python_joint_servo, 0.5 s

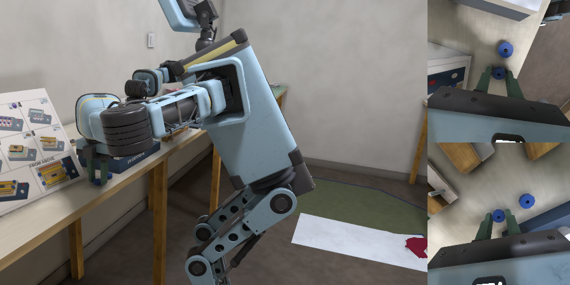R joints 117 41 -98 121 -98 83 -157, 422 -154 816, 0 -1 -100, -84 53 0, 28. L joints 105 68 -85 128 79 -86 138, 399 296 819, 1 0 -100, -97 22 -1, 31. Torso joints 361. Base. Camera -10 1227 1250, 7 -95 -29, -99 -9 6
right.servo_j([2.035, 0.715, -1.714, 2.106, -1.711, 1.443, -2.744])
right.gripper.move(0.028)
left.servo_j([1.830, 1.183, -1.486, 2.238, 1.381, -1.499, 2.404])
left.gripper.move(0.031)
torso.move(0.361)
base.move(0.000, 0.000, 0.000)

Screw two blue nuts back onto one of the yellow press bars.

right.servo_j([2.062, 0.721, -1.690, 2.117, -1.671, 1.467, -2.771])
right.gripper.move(0.018)
left.servo_j([1.859, 1.187, -1.456, 2.251, 1.424, -1.537, 2.432])
left.gripper.move(0.018)
